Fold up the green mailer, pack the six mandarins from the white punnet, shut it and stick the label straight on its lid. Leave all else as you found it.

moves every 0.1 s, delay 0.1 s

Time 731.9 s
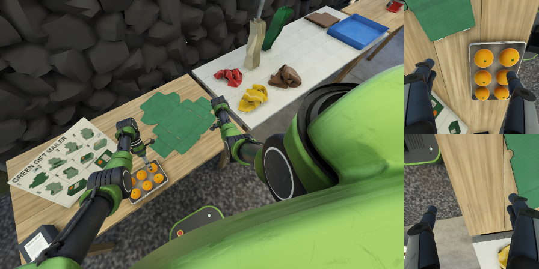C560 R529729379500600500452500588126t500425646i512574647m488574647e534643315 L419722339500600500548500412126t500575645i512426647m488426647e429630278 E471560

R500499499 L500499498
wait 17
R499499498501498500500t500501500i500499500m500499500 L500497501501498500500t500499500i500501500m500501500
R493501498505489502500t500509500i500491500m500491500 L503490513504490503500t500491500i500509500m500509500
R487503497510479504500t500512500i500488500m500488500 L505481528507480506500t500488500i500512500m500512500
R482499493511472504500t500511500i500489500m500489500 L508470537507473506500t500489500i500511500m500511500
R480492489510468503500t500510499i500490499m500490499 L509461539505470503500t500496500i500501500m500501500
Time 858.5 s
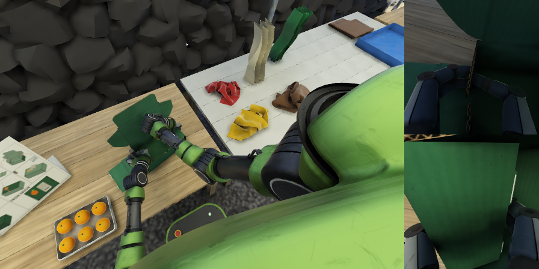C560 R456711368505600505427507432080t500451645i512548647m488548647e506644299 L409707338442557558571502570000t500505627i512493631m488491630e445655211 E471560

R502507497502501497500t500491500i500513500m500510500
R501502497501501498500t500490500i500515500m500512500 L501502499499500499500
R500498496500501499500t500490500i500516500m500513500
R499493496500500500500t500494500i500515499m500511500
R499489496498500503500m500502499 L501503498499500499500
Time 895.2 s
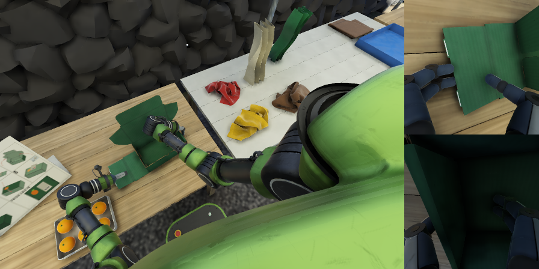C560 R461711364506600505421508439080t500451645i512547646m488547647e510646297 L392713311501585552590477536048t500531629i512463632m488467631e441655221 E471560

L511481514484483497500i500513497
L514478515476490490500i500514497m500503500
L517477517475496484500i500515497m500505499
L521478518479500480500i500516497m500506498
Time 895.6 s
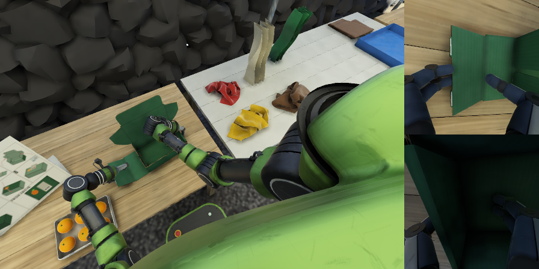C560 R461711364506600505421508440079t500451645i512547646m488547647e510646297 L394706314498594535582482554049t500531629i512464630m488465633e441655222 E471560

L520485516486502482500i500515499m500507498
Ri500511500 L515494510493502488500i500513501m500506497
Rm500511500 Li500508502m500502499
Ri500510501 Li500503501m500499499
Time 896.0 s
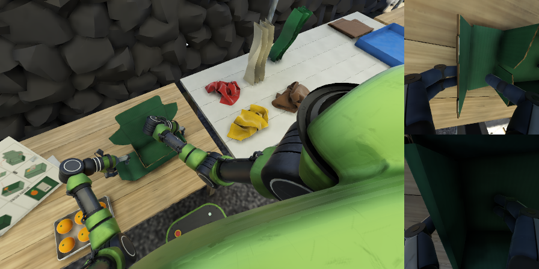C560 R461711363506600505421507439081t500451645i512549646m488549646e509646296 L400701318516597519579476556039t500531629i512478629m488472630e432653231 E471560

Ri500509501 Li500500501m500498500
Li500498501
L494498498498500499500i500497501
Ri500509501 L485494493495500499500i500496501
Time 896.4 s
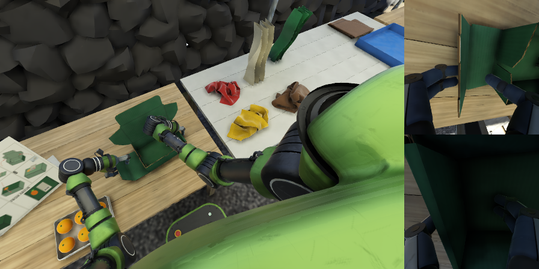C560 R461711364506600505421507439081t500451645i512549646m488549646e510646296 L400701318517597519579475556040t500531629i512476630m488470630e432653232 E471560

L476499487495501498500i500496501
Ri500508501m500509500 L470512483499501496500i500497500
L473527483503500493500i500497500
Rm500509501 L481535487505500491500
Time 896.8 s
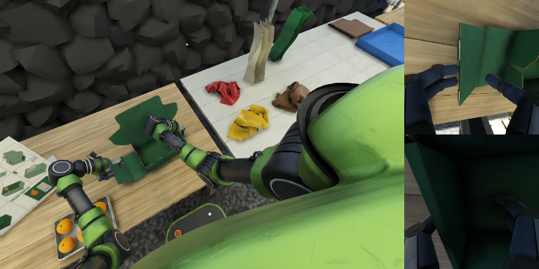C560 R461711364506600505421507439081t500451645i512549646m488549646e509646296 L391704312522596516578473556043t500531629i512471631m488470630e427652234 E471560

L493532495505500492500
L506524504504500494500
Rm500509500 L514510511
L519497514500500500500i500500499
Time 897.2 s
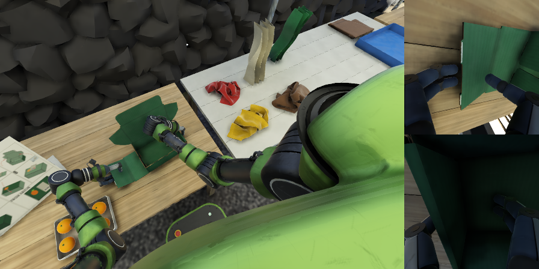C560 R461711364506600505421507439080t500451645i512548647m488548647e510646296 L391712312530593521575464555044t500531629i512470631m488470630e424651235 E471560

L519485514498500504500
L519476513496501508500
L520471513494502511500
L522469514494502514500
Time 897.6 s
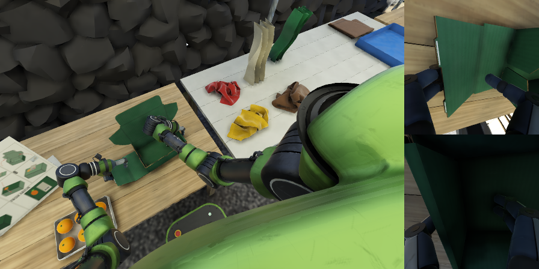C560 R461711364506600505421507439080t500451645i512548647m488548647e510646296 L397707316524595518578470555044t500531629i512469630m488470630e428652234 E471560

L525469515495503514500
L528471516497504512500
L529475518498504509500i500501500
L530479521499503507500
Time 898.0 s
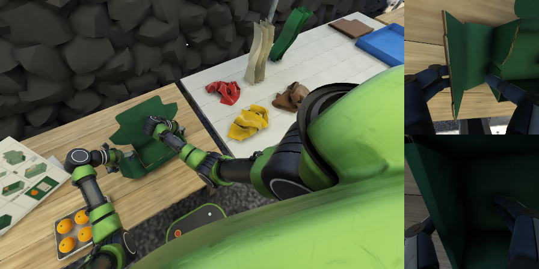C560 R461711364506600505421507439080t500451645i512548647m488548647e509646296 L406696321508599512584486553045t500531629i512469630m488469630e433653234 E471560

L530483523500503505500
Rm500508500 L530488524i500502500
L525492520500502501500
L517496514
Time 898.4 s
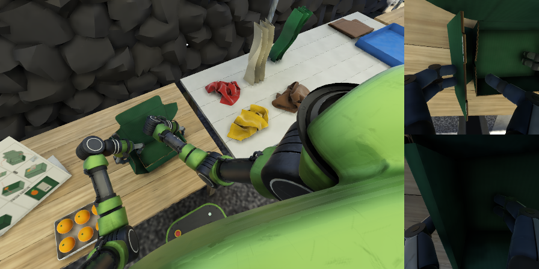C560 R461711364506600505421507439080t500451645i512548647m488548647e509646296 L416690329503599511586492551045t500531629i512468631m488469630e435653237 E471560

L508499507
Ri500508500 L503500503i500502500
L499500500i500502500
hold
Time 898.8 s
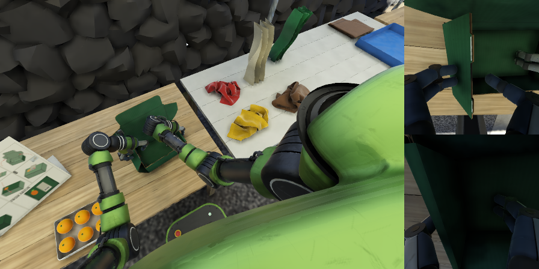C560 R461711364506600505421507439081t500451645i512548647m488548647e509646296 L420689332502599511586492550044t500531629i512469630m488470630e435652239 E471560

L493495496i500502500
L485488490
L480477486
L479467485501500500500i500502500
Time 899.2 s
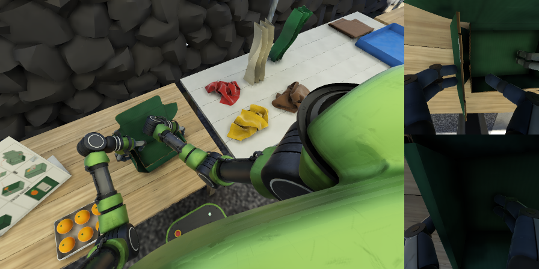C560 R461711364506600505421507439081t500451645i512549646m488549646e509646296 L416685329503599511586492550044t500531629i512470631m488470630e434652238 E471560

L483467488
Rm500507501 L490479493
Li500499500
hold
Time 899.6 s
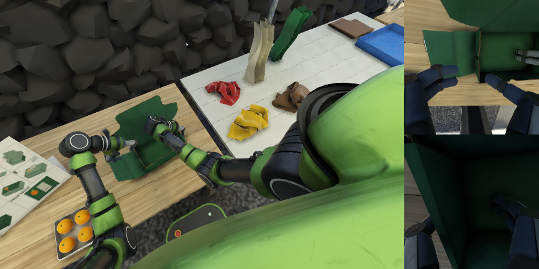C560 R461711364506600505421507439081t500451645i512548646m488549646e509646296 L411676326503599513586491550043t500531629i512471631m488470630e433652239 E471560

hold
Ri500507501
hold
L496501498503504504500t500505504i500496504m500496504
Rm500507501 L490501493508512511500
L485502489513519517500i500496503
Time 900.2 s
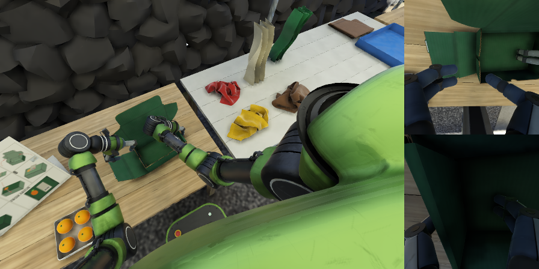C560 R461711364506600505421507439080t500451645i512548646m488548646e509646296 L410676325498599516589494545050t500535632i512467634m488467633e433652237 E471560

L484502488516523520500
L484502488516524521500
L485503488516524521500
L484504488515524520500
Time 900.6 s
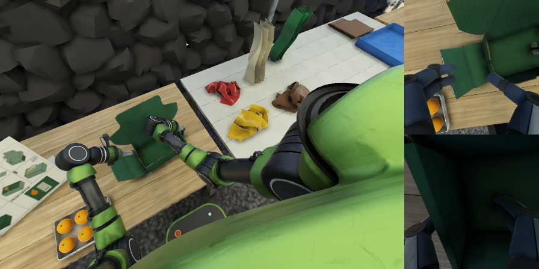C560 R461711364506600505421507439080t500451645i512548646m488548647e509646296 L404677321484592535597509521053t500536633i512466634m488466634e437654230 E471560

L483505488514525520500
L482505488513525520500
Ri500508501 L482506488512526521500
L482506488511526521500
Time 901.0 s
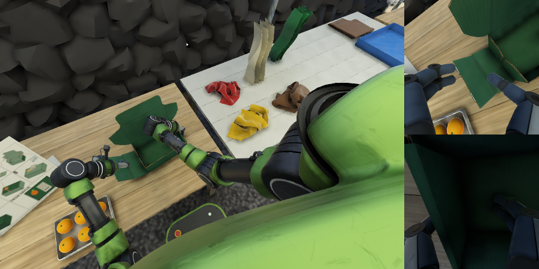C560 R461711364506600505421507439080t500451645i512548646m488548647e509646296 L398678317477579557595532495053t500536633i512465634m488465634e441655221 E471560

L482507487509527522500
L482507486508527522500
L483508485506527523500
Rm500507500 L483510485505527522500
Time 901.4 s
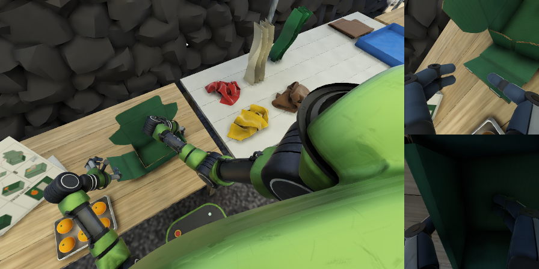C560 R461711364506600505421507439080t500451645i512548647m488548647e509646296 L392680313479565573577557471053t500536633i512465634m488465634e445655216 E471560

L484511486504527522500
L484513489503527522500
L486515491502528522500
L487517493500528521500
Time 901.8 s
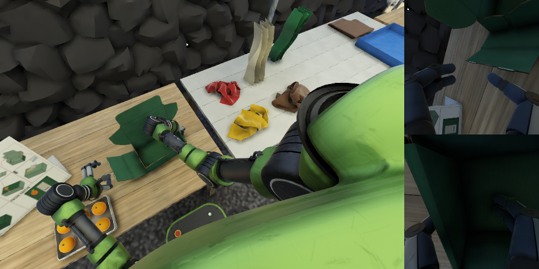C560 R461711364506600505421507439080t500451645i512548647m488548647e509646296 L386684308489556582545576454053t500536633i512465634m488466634e448655214 E471560

L488518494499529521500
L488519495499529521500
L488519496498528521500
L489520497498528521500
